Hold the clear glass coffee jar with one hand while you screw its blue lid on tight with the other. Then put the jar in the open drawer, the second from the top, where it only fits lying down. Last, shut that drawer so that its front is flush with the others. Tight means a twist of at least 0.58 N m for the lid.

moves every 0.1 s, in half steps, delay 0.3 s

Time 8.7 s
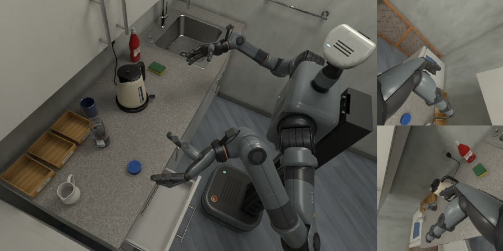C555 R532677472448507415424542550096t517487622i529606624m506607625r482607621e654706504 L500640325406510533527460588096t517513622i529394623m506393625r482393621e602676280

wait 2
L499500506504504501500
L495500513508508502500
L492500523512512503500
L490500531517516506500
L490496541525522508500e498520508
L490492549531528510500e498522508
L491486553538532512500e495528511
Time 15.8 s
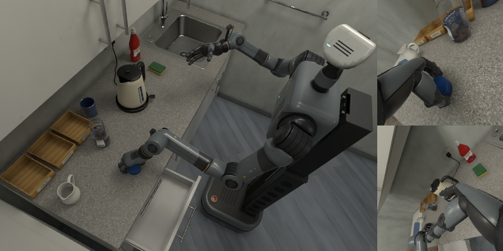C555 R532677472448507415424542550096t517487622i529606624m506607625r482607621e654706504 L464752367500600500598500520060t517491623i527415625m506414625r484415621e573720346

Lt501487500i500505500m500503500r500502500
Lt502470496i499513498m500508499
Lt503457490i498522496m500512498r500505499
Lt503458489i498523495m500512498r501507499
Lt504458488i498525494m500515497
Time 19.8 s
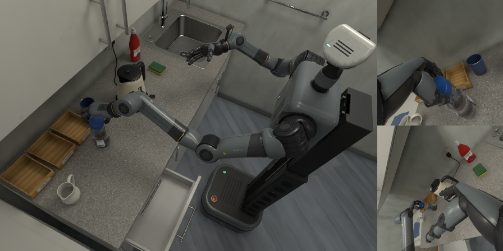C555 R532677472448507415424542550096t517487622i529606624m506607625r482607621e654706504 L425710400471596504595529486054t516488624i526421625m506414624r485421621e543694362

L489504501496500474500
L491504502495500472500
L494502501496500474500
L496504499497500479500
L500506498497500487500
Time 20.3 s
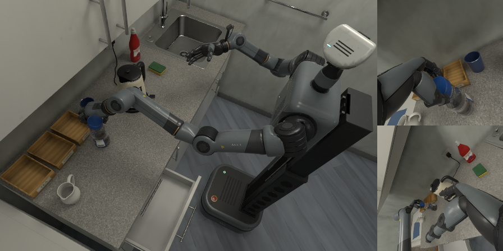C555 R532677472448507415424542550096t517487622i529606624m506607625r482607621e654706504 L423711401484599503598516486054t516488624i526421624m506415624r485421621e538685367

L505506497
L504508499
hold
hold
L500500498
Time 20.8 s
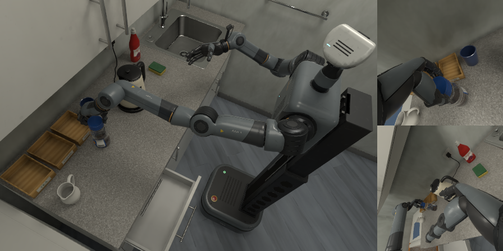C555 R532677472448507415424542550096t517487622i529606624m506607625r482607621e654706504 L423713401500600500599500486054t516488624i526421624m506415624r485421621e533668374

hold
L500506498
L502512499
L502512499
L502510500t503468493i499518497m500511499r500506499
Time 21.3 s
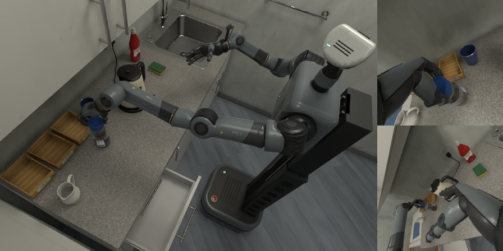C555 R532677472448507415424542550096t517487622i529606624m506607625r482607621e654706504 L423714401500600500599500486054t516488624i526421624m506414624r485421621e534669374

Lt501489499i500506500m500504500r500502500
Lt500501500i500499500m500499500r500499500
Lt500501500i500499500m500499500r500498500
Lt500501500i500498500m500498500r500498500
Lt500501500i500498500m500498500r500497500
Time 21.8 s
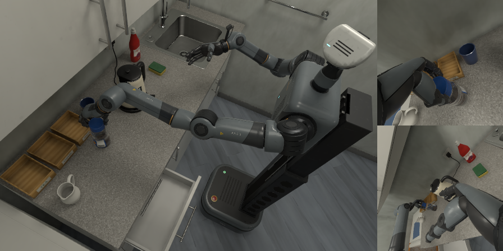C555 R532677472448507415424542550096t517487622i529606624m506607625r482607621e654706504 L423716401500600500599500486055t516489624i527421625m506414625r485421621e534671374

Lt500505500i500495500m500494500r499494500
Lt500510500i501489500m500488500r499490500
Lt501513500i501484500m500485500r499486500
L500498500t501515499i501486500m500486500r499487500
Lt501511499i501489499r499487500
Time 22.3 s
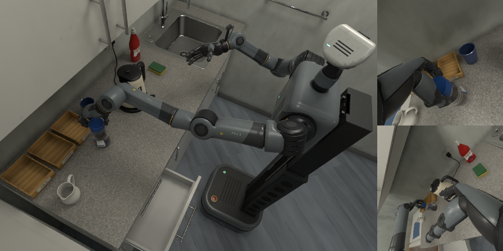C555 R532677472448507415424542550096t517487622i529606624m506607625r482607621e654706504 L423716401500600500599500486060t516491624i527417625m506411625r484417621e534671374

hold
hold
Lm500501500
Lm500503500
hold
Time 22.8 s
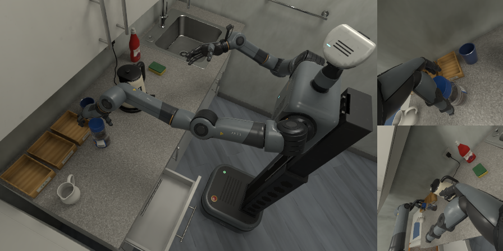C555 R532677472448507415424542550096t517487622i529606624m506607625r482607621e654706504 L423716401500600500599500486096t517510623i529397624m506393625r482397621e534671374

L500498498
hold
L500498500
L500498500504498501500
L500500498510494502500
L500502492517488506500
L500502490523484508500
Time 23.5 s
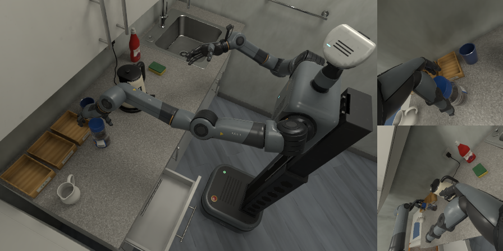C555 R532677472448507415424542550096t517487622i529606624m506607625r482607621e654706504 L423716400500600500599500486096t517511623i529397624m506396625r482396621e534671373

L501502488527480509500
L503502488527478509500
L503502488527478509500
L502504492528480511500
L501506494528480511500
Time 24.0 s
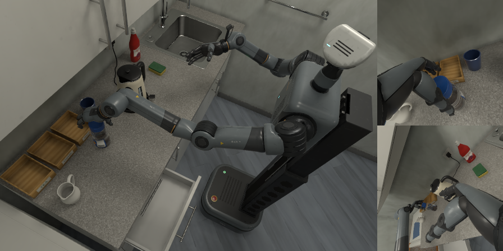C555 R532677472448507415424542550096t517487622i529606624m506607625r482607621e654706504 L423716400494599514600506496096t517511623i529397624m506396625r482396621e537682367

L501510494527478509500
L503510497529478509500
L504512499528480511500
L502512499528478511500
L502512499528478511500
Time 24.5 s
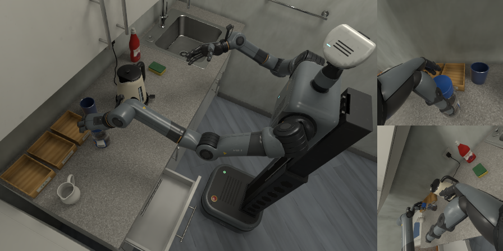C555 R532677472448507415424542550096t517487622i529606624m506607625r482607621e654706504 L423716397479590538597514521096t517511623i529397624m506396625r482396621e543695364

L504514499529478509500e528530503
L502516499529478509500e526526496
L502522500528478511500e523524498
L502528499528478511500e525522500
L502536499526480511500e523518506
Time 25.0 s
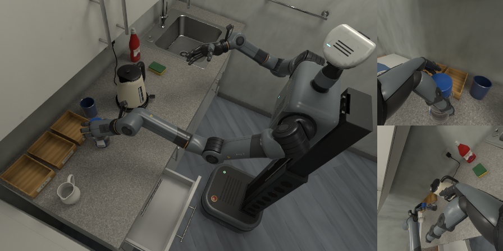C555 R532677472448507415424542550096t517487622i529606624m506607625r482607621e654706504 L423719397462574555589514544096t517511623i529397624m506396625r482396621e551704364

L502538500526480511500e520514511
L502540500528478511500e518510519
L502542500528478511500i500501501r500501500e514506526
L502544500522482510500t500499500m500501500e507500522
L501544502517488506500e499496512
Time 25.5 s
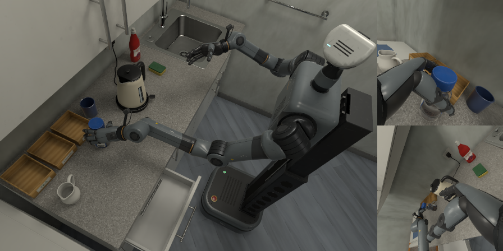C555 R532677472448507415424542550096t517487622i529606624m506607625r482607621e654706504 L423726397444555562578508563096t517511623i529397624m506396625r482396621e557709365

L501534504510494502500t500494502i500503501m500503500
L501524502504498501500t499500500i500501500m500501500
L502512500
hold
Lt500501500i500499500
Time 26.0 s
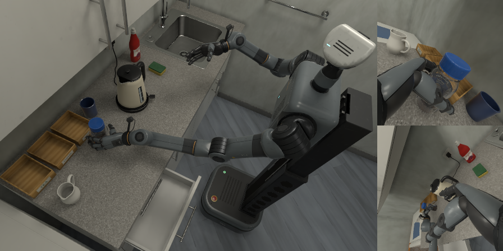C555 R532677472448507415424542550096t517487622i529606624m506607625r482607621e654706504 L423737398433540562568500573095t517509623i529397624m506397625r482397621e558709369

Lt500495501i500504500m500503500r500502500
Lt500493501i500503501m500505500r500504500
Lt500495500i500501500
Lt500498500m500505500r500504500
Lt500504500m500505500r500504500
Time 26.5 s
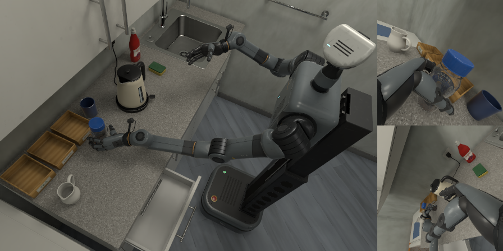C555 R532677472448507415424542550096t517487622i529606624m506607625r482607621e654706504 L423739398433539563568500573095t517509623i529398625m506398625r482397621e558709368

Lm500505500r500504500
Lm500505500r500504500
Lm500505500r500504500
Lm500505500r500504500
Lt500492502i500504501m500502500r500504500
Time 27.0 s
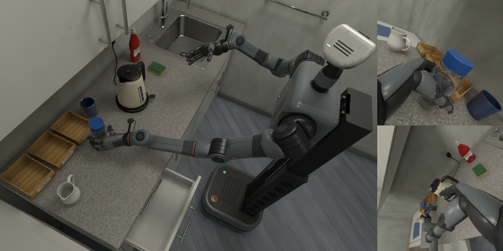C555 R532677472448507415424542550096t517487622i529606624m506607625r482607621e654706504 L423739398433539563568500573088t517507624i529398625m506406625r483403621e558709368

Lt501474504i499514503m500506500
Lt501458502i498523503m500509499
Lt502458498i498523501m500511498
Li499521500m500513498r500507500
Lt503465496i499520500
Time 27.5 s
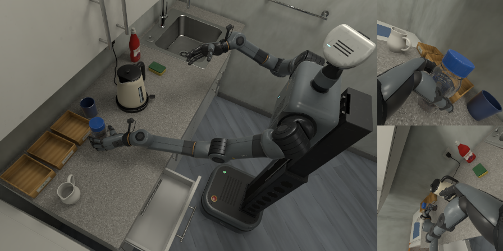C555 R532677472448507415424542550096t517487622i529606624m506607625r482607621e654706504 L423739398433539562568500573084t517506624i528400625m506410625r483408621e558709368

Lm500514498r501508500
Li499519501r501508500
hold
hold
hold
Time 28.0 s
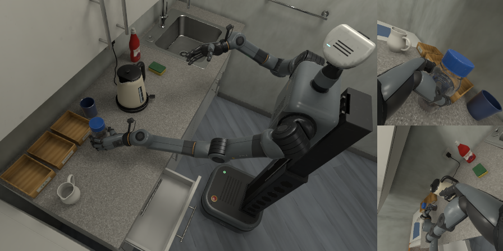C555 R532677472448507415424542550096t517487622i529606624m506607625r482607621e654706504 L423739398433539562568500573066t516492625i528408626m506412624r484410621e558709368

hold
L500498498
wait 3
R502500499504498501500 L504486501
R503500495508494502500 L510474502
R504500491516488502500 L526464511502504500500e532524496
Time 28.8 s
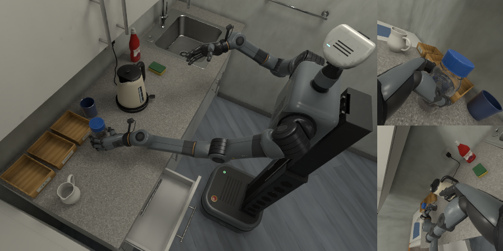C555 R532677472448507415424542550096t517487622i529606624m506607625r482607621e654706504 L423739398433539562568500573066t516493625i528409626m506412624r484410621e558709368

R505500487522484503500 L545462517500508500500e542538465
R504500483528482503500 L566474525500512500500e548544440
R505502481530480503500 L581486532500516500500e548540421
R505502481530480503500 L590498537500520500500e546532413
R505502481528480503500 L593500540502522500500e547524425
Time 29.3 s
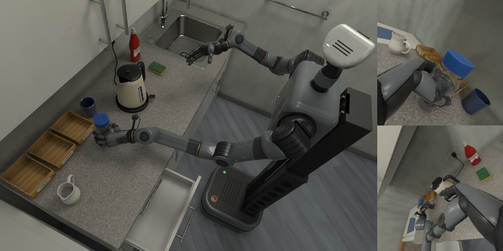C555 R532678470456518412419534548096t517487622i529606623m506607625r482607621e652705506 L430732400435539565571500571066t516493625i528409626m506412624r484410621e564714367

R504502483528480503500 L591500539502520500500e549520444
R504502483530480505500 L589498539500520500500e552518463
R504502483530480505500 L590498537500520500500
R505502481528480503500 L588498536500520500500
R505502481528480503500 L588498536500520500500
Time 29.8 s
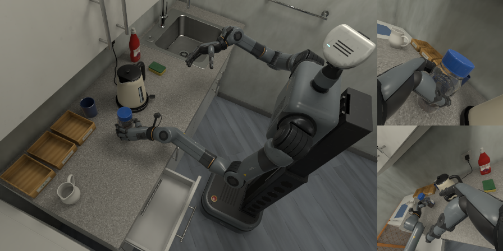C555 R534679465471541413410519539096t517487622i529606623m506607625r482607621e647699510 L455731411447539575582500557066t516493625i528409626m506412624r484410621e577723348

R505502481530480503500 L588498536502520500500
R505502479530480503500 L586498534502520500500e538502464
R505502479530480505500 L586498536500520500500e532500463
R506504477530480505500 L588498536500520500500e533498467
R506504477530482503500 L588498536501520502500e532498471
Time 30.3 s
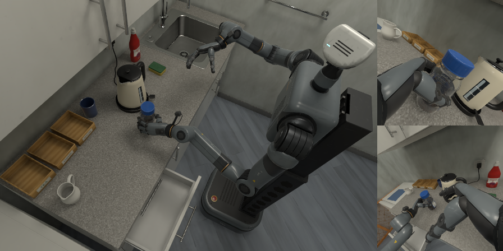C555 R535681460484561422404508527096t517487622i529606623m506607625r482607621e641694514 L477732420461539583590500543066t516493625i528409626m506412624r484410621e591726341

R506508477528482503500 L588498536501520502500e529496474
R506510477528480503500 L588500536500520500500i499518501m500512499r500508500e529496476
R506510475528480503500 L590500537500522500500i499518501r500508500
R506510475528480503500 L590500535500522500500i499518501r500508500
R507512473530480505500 L592502529500520500500i500518501r500507500
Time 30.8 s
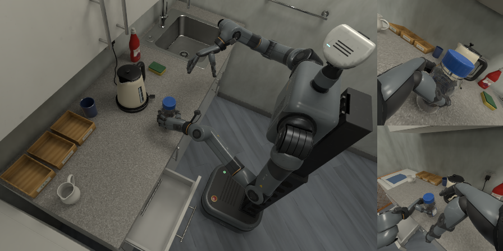C555 R537683454494581442400499508096t517487622i529606623m506607625r482607621e635688516 L504732432478539589597500524066t516493625i528409626m506412624r484410621e600726333

R509512473530480505500 L591504523500518500500i500518501r500507500
R509512473528480503500 L586506517500516500500i500518500r500507500
R507512473528480503500 L579506513500514500500i500518500r500507500e532490479
R507512473530480503500 L560506509500510498500i500517501r500507500e521492481
R507514473530480503500 L538504503502508499500i500517501r500507500
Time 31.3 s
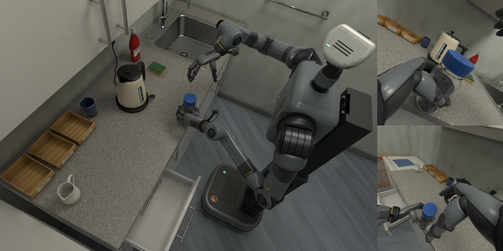C555 R539687448500594466401496488096t517487622i529606623m506607625r482607621e627682517 L529733440494540592600500507066t516494625i528409626m506412625r484411621e610724328

R507514473528482505500 L516500502i500517501r500507500
R506512477526484504500 L504500501500502500500i500517501r500507500
R504508483518486502500 L500498500i500517501r500507500
R503504488510492500500 Li500517501r500507500
R503502495506496501500 Li500518501r500507500
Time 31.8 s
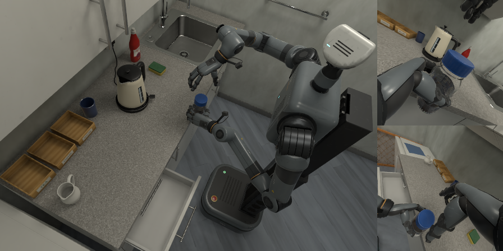C555 R540692442501600492405498470096t517487622i529606623m506607625r482607621e619677516 L540735442500539592600500500066t516494625i528409626m506412625r484410621e616723325

R502500499 Li500517501r500507500
R502500500500500500500 Li500517501r500507500
Lt504466497i500517501r500507500
R500500500r500499500 Li500517501r500507500
R500508500t500505501i500498501m500499500 Li500517501r500507500
R500520500t500502501m500498500r500498500 Li500517500r500507500
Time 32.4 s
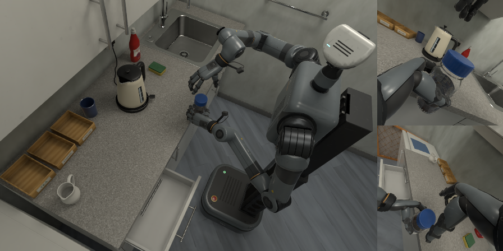C555 R541693440500600500407500464096t517487622i529606623m506607625r482607621e615675515 L540735442500539592600500500067t516494625i528408626m506412625r484411621e615723325

R502540500t500503501i500496501m500495500r500496500e513522497 Li500517500r499507500
R502554500t500511502i500497501m500497500r501494500e519530497 Li500517501r499507500
R502560500t500525503i499490503m500494501 Lt503466497i500517501r499507500
R502558500t500504500i500495500m500496500 Li500517501r499507500
R502550500m500495500r500497500 Li500517501r499507500
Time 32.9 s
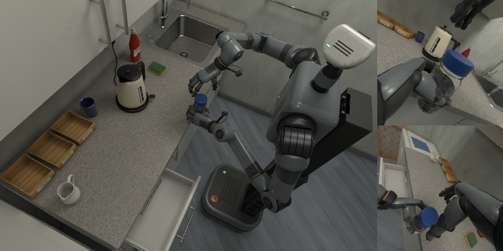C555 R541699440500600500407500464096t517490623i529603625m506604625r482603621e617677515 L540735442500539592600500500066t517494625i528409626m506413625r484411621e615722324

R500536500t500490498m500496499r500497500 Li500517501r499507500
R500522500t500501500i500502500m500499500 Lt502466497i500517501r499507500
R500514500t500499500i500499500m500499500 Li500517501r499507500
Ri500499500 Li500517501r499507500
Li500517501r499507500
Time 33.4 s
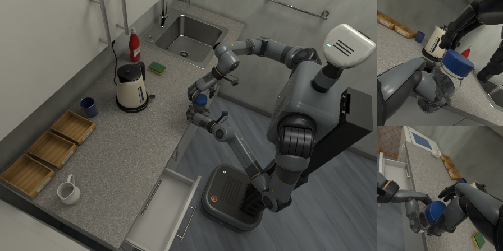C555 R541712441500600500406500465083t517497624i528597625m506597624r483598621e621683514 L540735442500539592600500500067t517494625i528408626m506413625r484411621e615722325

Rt500501500i500499500m500497500r500497500 Li500517501r499507500
Rt500504500i500496500m500495500r500495500 Li500517501r499507500
Rm500495500 Li500517501r499507500
Rt500503500i500496500m500495500r500495500 Li500517501r499507500
Rt500503500i500496500m500495500r500495500 Li500517501r499507500
Rt500503500i500496500m500495500r500495500 Li500517501r499507500
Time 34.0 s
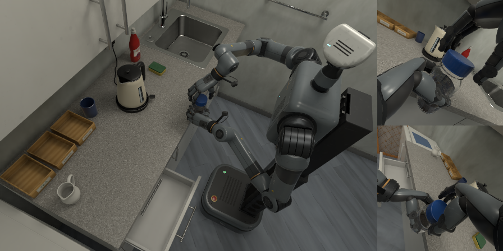C555 R541713441500600500406500465077t517500624i528594625m506594625r483594621e622683514 L540735442500539592600500500067t516494625i528409626m506413625r484411621e615722325

Rt500503500i500496500m500495500r500495500 Li500517501r499507500
Rt500503500i500496500m500495500r500495500 Li500517501r499507500
Rt500503500i500496500m500495500r500495500 Li500517501r499507500
Rt500503500i500496500m500501500r500495500 Li500517501r499507500
Rt500503500i500496500m500501500r500495500 Li500517501r499507500
R502500499t500504500i500496500r500495500 Lt504465497i500517501r499507500
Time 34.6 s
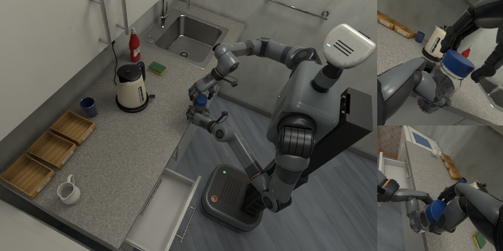C555 R541713441500600500406500465066t517505624i527587625m506586625r484586621e622683514 L540735442500539592600500500067t516494625i528409626m506413625r484411621e615722325

Ri500501500r500495500 Li500517501r499507500
Rt500507500i500496500m500497500r500501500 Li500517501r499507500
Rt501522498i499487499m500492499r500502500 Li500517501r499507500
Rt503537493i498477497m500488498 Li501517501r499507500
Rt503540491i498476496m500487498 Li501517501r499507500
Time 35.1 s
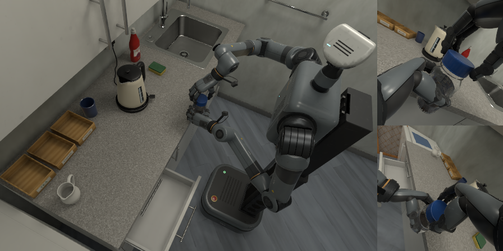C555 R541713441500600500406500465061t517508624i527584625m506587625r485578621e622683514 L540735442500539592600500500067t516494625i528409626m506413625r484411621e616722325

Rt504541489i498474495m500484497r500499500 Li501517501r499507500
Ri498473495m500483497r500497500 Li501517501r499507500
Li501517501r499507500
Li501517501r499507500
R500500500500502500500 Li501517501r499507500
R500498500500514500500 Li501517501r499507500
R499498498500530500500 Li501517501r499507500
R499500498500548500500e479512485 Li501517501r499507500
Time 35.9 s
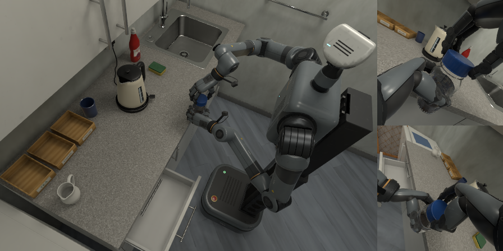C555 R541713441500600500406500465056t516511624i527583625m506586625r485577621e622683514 L540735442500539592600500500067t517494625i528408626m506413625r484411621e616722325

R499500498502562500500 Li501517501r499507500
R497498497502574500500t507540489 Li501517501r499507500
R497498497502580500500e437488470 Li501517501r499507500
R497500497501580502500e426456474 Li501517501r499507500
R496498499501580502500e420434472 Li501517501r499507500
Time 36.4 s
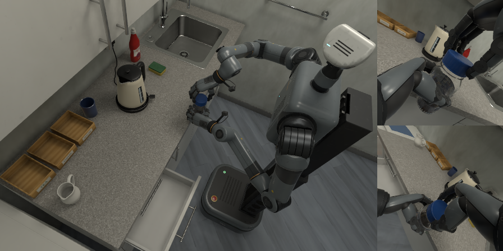C555 R541713440501600500400501497056t515512624i527583625m506586625r485577621e617685511 L540735442501539592600500499067t517494625i528408626m506413625r484411621e615722324

R496498501500580500500e424432467 Li501517501r499507500
R496498501500580500500e428434457 Li501517501r499507500
R498498501502580500500e431426452 Li501517501m499512499r499507500
R497498503502580500500e438410452 Li501517501r499507500
R497498503500580500500e448408452 Li501517501r499507500
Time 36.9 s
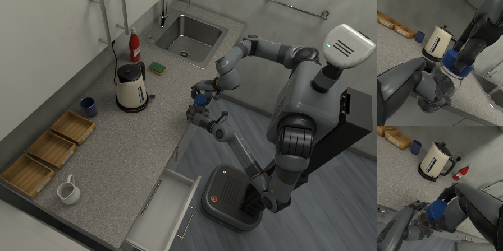C555 R540713440500600499425501566056t516511624i527583625m506586625r485577621e599674504 L540735442501539592600500499067t517494625i528408626m506413625r484411621e615722324

R497496505500582500500e459424451 Li501517500r499507500
R497496505500582500500t507540489e466444453 Li501517500r499507500
R499498506500580500500e476456457 Lt502466496i501516500r499507500
R501500506500580500500e481462462 L502500499i501516501r499507500
R501498506500580500500e487458468 Li501516501r499507500
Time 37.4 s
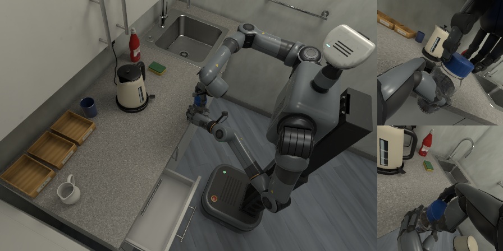C555 R539714441499600500482500598056t516511624i527583625m506586625r485577621e584654491 L540735442501539592600500499067t517494625i528408626m506413625r484411621e615723324

R501498506500580500500e490464473 Lt501466497i501516501r499507500
R501498504500582500500e497464481 Li501517501r499507500
R502496507498582501500e499460487 Li501517501r499507500
R502498507498580501500e502476499 Li501516501r499507500
R503498505500580502500 Li501516501r499507500
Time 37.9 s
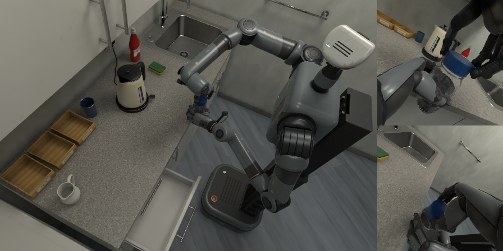C555 R539714442500600501560499580056t517511624i527583625m506586625r485577621e580643482 L540735442501540592600500499066t517493625i528408626m506412625r484411621e615723324

R503498505500582500500 Li501516501r499507500
R503498505498582501500 Li501516501r499507500
R503498503498582501500 Li501516501r499507500
R505500503500582502500t507541489 Li501516501r499507500
R506500501500580502500 Li501516501r499507500
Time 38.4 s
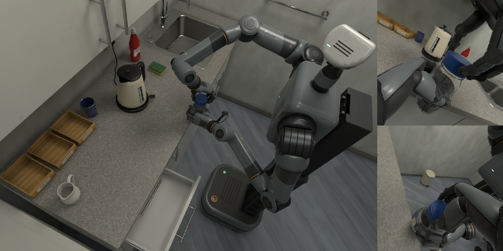C555 R540714443500600501598500518056t517511624i527583625m506586625r485577621e580640483 L540734442501540592600500499067t516494625i528409626m506413625r484410621e615723324

R504498499500576502500 Lt504466497i502516501r499507500
R504498501500568502500 Li502516501r498507500
R502498500498556501500 Li502516500m499512498r498507500
R502498500498546501500 Lt505465497i502516500m499512498r498507500
R502498500500540502500 Li502515500m499512498r498507500
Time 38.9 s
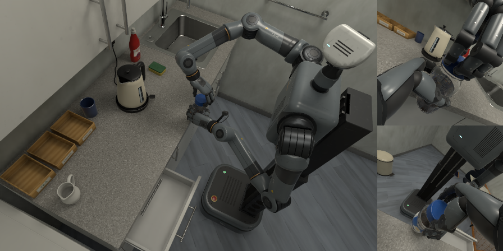C555 R541714443500600501585500448056t517511624i527583625m506586625r485577621e588644496 L540734442501540592600501499067t515494625i528409626m506412625r484410621e615723324

R502500500500538500500 Li502515501m499512499r498508500
R500500500500540500500 Li502515501m499512499r498508500
R500498500500540502500 Lt506465497i502515501m499512499r498508500
R500498498500542502500t512541489r500499500 Li502515501m499512498r498507500
R500498498500542502500r500494499 L500498498500496500500i502515501m499512498r498507500
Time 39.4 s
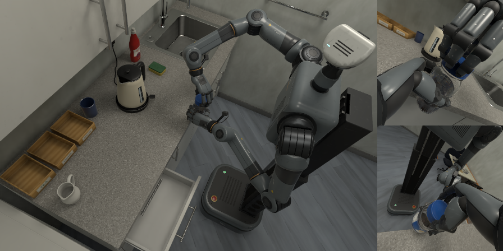C555 R542714443501600500556500417056t514511623i527583625m506586625r485577621e595644504 L541735442501539592600501498066t515494625i528409626m506413625r484410621e615722324

R500498500500542502500 Lt507465497i502515501m499512498r498507500
R500498500501542502500t515541489m499483497r500494499 Li502516501m499512498r498507500
R500498500502540500500 Li502516501m499512498r498507500
R500498500500536500500t516542489m499483497 Lt508465497i502516501m499512498r498507500
R498498500500526502500 Li502516501m499512498r498507500
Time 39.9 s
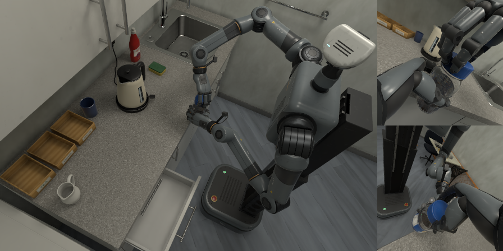C555 R542714442500600500526500403056t512511623i527582625m506586625r485577621e602643510 L540735442503539592600500497067t514494625i528409626m506412625r484410621e613722323

Rt516542489m499483497r500498500 Li502515501m499512498r498507500
Lt509465497i502515501m499512498r498504500
Rt517543488m499483497 Li502515501m499512498r497504500
Rt513533494i498480497m499487498 Li502515501m499512498r497503500
Rt505511500i499493500m500496500r500499500 Lt509465497i502516501m499512498r497504500
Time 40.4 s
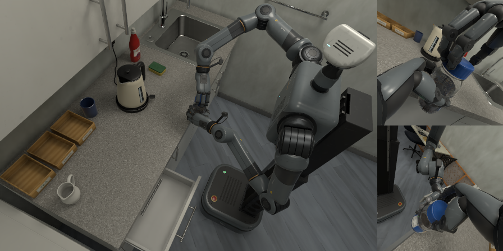C555 R542714442500600500505500400057t513511623i527582625m506586625r485576621e606642513 L540735441503539592600500496067t514494625i528409626m506413625r484412621e613722322

Rt499500500i500501500m500501500r500501500 Li502516501m499512498r497504500
Rt500499500i500502500r500502500 Lt509465497i502516501m499512498r497503500
Rt501499500i500503500m500502500r500502500 Li502516501m499512498r497501500
Rt501499500i500503500m500503500r500502500 Lt505465496i502516500m499511498r497498500
Rt502496499i501506500m500506500r499507500 Lt504465496i502516500m499511498r497498500
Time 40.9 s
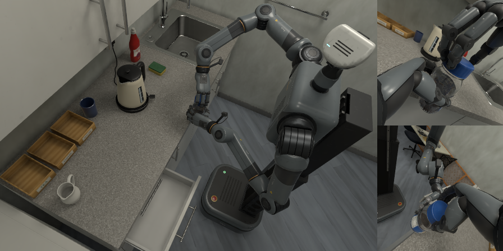C555 R542714442500600500505500400058t512509623i527582625m506586625r485576621e606642513 L540735441503539592600500497067t516494625i528409626m506413625r484412621e613722323

Rt504489499i501510500m500510500r499514500 Lt503465496i502516500m499511498r497500500
Rt504486500i501514500m500514500r498518500 Lt502465496i501516501m499511498r500504500
Rt503487500i501514499m500514500r498517499 Li502516501m499511498r500505500
Rt501493500i501508499 Li502516501m499512498r500503500
Ri500502500m500503499 Lt502465496i502517501m499512498r500501500
